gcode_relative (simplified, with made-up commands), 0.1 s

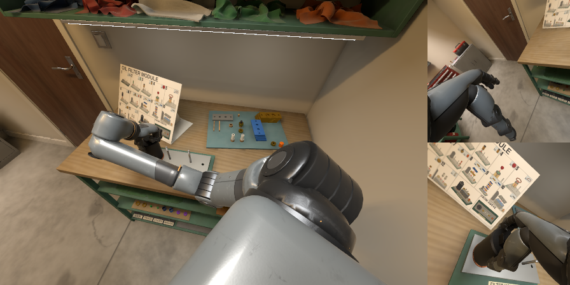R 596 -213 121, 1 1 -100, 26 -96 0, 58, tips 15 8 124, 27 82 125, 6 83 125, -13 41 58. L 541 272 255, 0 0 -100, -100 0 0, 96, tips 17 13 122, 29 -106 123, 6 -107 125, -18 -107 121. Base. Head -48 48. Camera 102 -59 623, 45 -50 -74, -74 -67 0

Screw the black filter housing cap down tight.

T1 G91 G1 X-0.6 Y0.8 Z-0.8 A0.0 B0.4 C-6.6 S43.0
T1 M100 (thumb) 1.2 -0.3 0.1
